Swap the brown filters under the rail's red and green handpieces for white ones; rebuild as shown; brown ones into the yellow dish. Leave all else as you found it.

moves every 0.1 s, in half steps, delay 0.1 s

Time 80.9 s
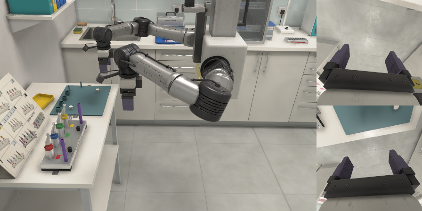C532 R432662604500600500502500600094e477626671 L473641484500600500502500600094e537611436

hold
B501500503
B502500510
B504500519
B506500529
B508500539
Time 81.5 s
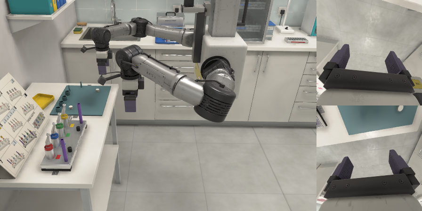C532 R430662599500600500498500600094e474626669 L476641480500600500498500600094e541611435

B509499549
B511499557
B513499563
B515498569
B516496575
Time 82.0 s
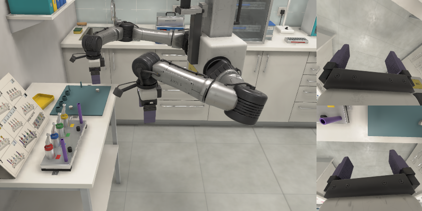C532 R424662570500600500478500598094e454626649 L492641463500600500478500598094e563611432

B517495579
B517494582
B517493583
B517493584
B516492583
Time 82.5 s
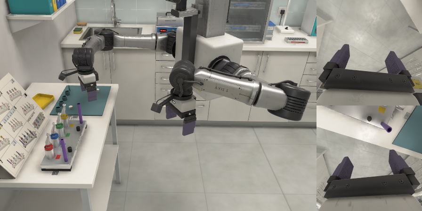C532 R424662529500600500451500587094e431626614 L520641446500600500451500587094e596611437

B515490581
B514490578
B512490574
B510490568
B509491561
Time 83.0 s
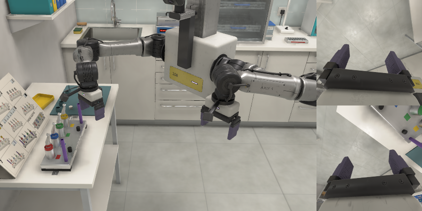C532 R435662493500600500428500570094e418626576 L551641441500600500428500570094e628611454

B508492553
B506493545
B504495536
B503496527
B502497517
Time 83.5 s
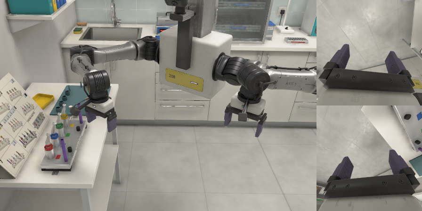C532 R447662475500600500417500556094e416626551 L570641444500600500417500557094e644611470

hold
hold
hold
hold
hold
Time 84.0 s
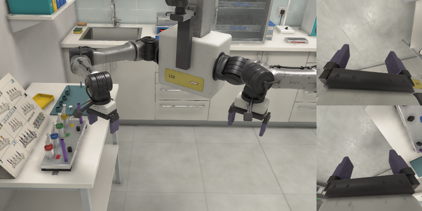C532 R449662474500600500416500555094e416626548 L572641444500600500416500555094e647611473

hold
R479504504500512500460
R458506507500524500460
R443508510500532500460
R437508511500534500500
R434510511500536500460
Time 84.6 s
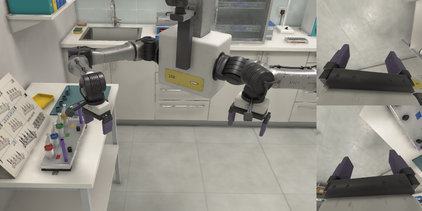C532 R441663475500600500425500566091e413627551 L572641444500600500416500555094e647611473

R434510511500538500460
R436510510500538500461
R433510510500536500500
R433510510500536500500e488496521
R434510511500538500500e489498517
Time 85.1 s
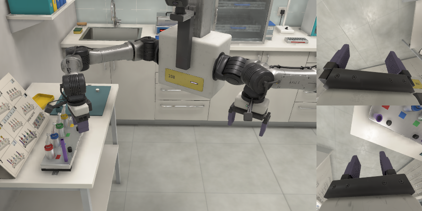C532 R424666477500600500451500587046e409629557 L572641444500600500416500555094e647611473

R436508510499538502500e490504515
R434510511499536502500e490508515
R434510511500536500500e493504512
R437510511500536500500e494504511
R444508509500532500500e496502505
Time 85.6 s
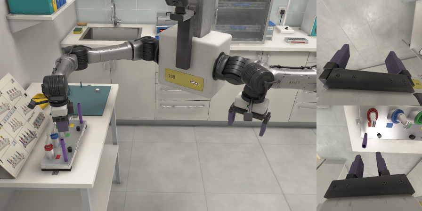C532 R407668480500600500483500599034e407629561 L572641444500600500416500555094e647611473

R455508507500526500500
R473504504
hold
hold
hold
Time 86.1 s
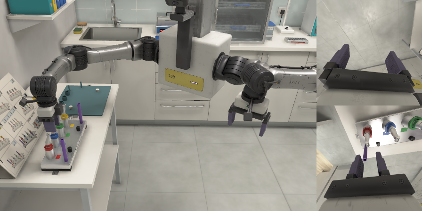C532 R397670481500600500501500600034e406630563 L572641444500600500416500555094e647611473

R497484500502502501500
R493474499
R482494500500500500500
R472530500
R468564502
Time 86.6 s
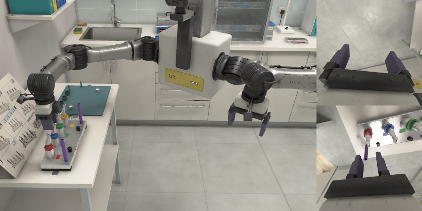C532 R395668481500600500501500600034e406629562 L572641444500600500416500555094e647611473

R470582502
R479584501
R487574500
R494554501e501522498
R497536500e501512498
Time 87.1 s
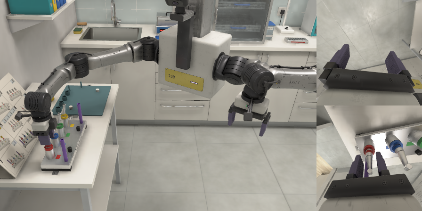C532 R389688482500600500501500600034e407638561 L572641444500600500416500555094e647611473

R498516499e501506498
R500506500e500502500
hold
R500498500500500500466
hold
hold
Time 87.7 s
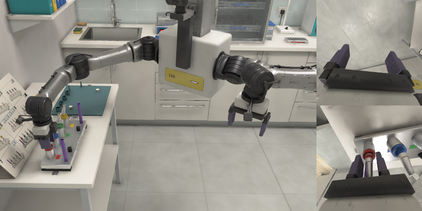C532 R389691482500600500501500600034e407640561 L572641444500600500416500555094e647610473

R500500500
hold
hold
hold
hold
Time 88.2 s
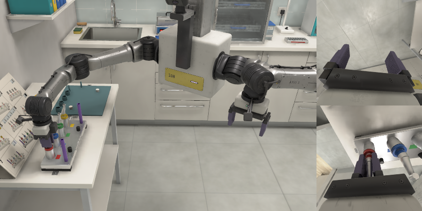C532 R389691481500600500501500600016e407640561 L572641444500600500416500555094e647610473

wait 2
R500478500
R500454500
R497424503499504502500
R497408510500508500500
R494400529500512500500e487450528
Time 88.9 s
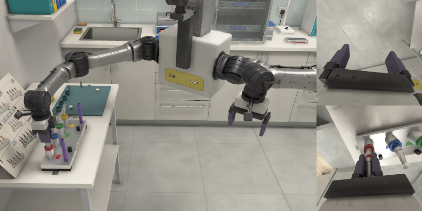C532 R389682482500600500502500600016e406636562 L572641444500600500416500555094e647610473

R491410549500514500500e479454548
R485436575500516500500e470468571
R481458593501516498500
R480486604501516498500
R480498607501514498500
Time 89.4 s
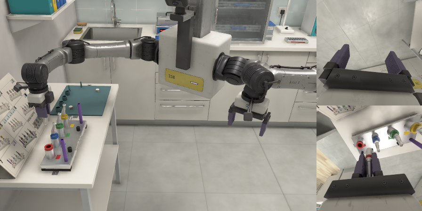C532 R386662496499600500515500599016e400627576 L572641444500600500416500555094e647611473

R480508607500514500500
R480508607500516500500
R479508609501516498500
R479508609501514498500
R480508607501514498500
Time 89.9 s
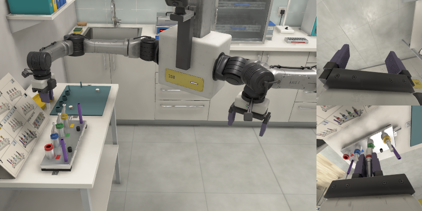C532 R380663524500600500528501596016e395629604 L572641444500600500416500555094e647611473

R480508607500516500500
R478506606500516500500
R478506606500514500500
R478508606501514498500
R480514604501516498500
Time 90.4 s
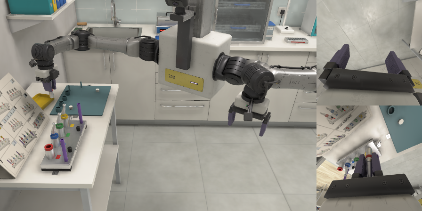C532 R374665552500600499541501591016e398632630 L572641444500600500416500555094e647611473

R481530600500516500500
R484548590500514500500
R486572571502514501500
R491588549502516501500
R494594526500514500500
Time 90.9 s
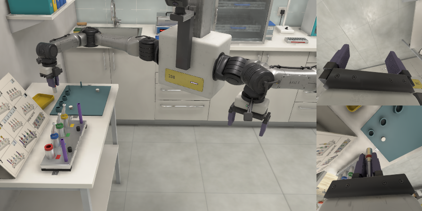C532 R370675577500600500553500585016e406634650 L572641444500600500416500555094e647611473

R497588510500512500500
R497566503500508500500
R500542500500506500500
R500520500
hold
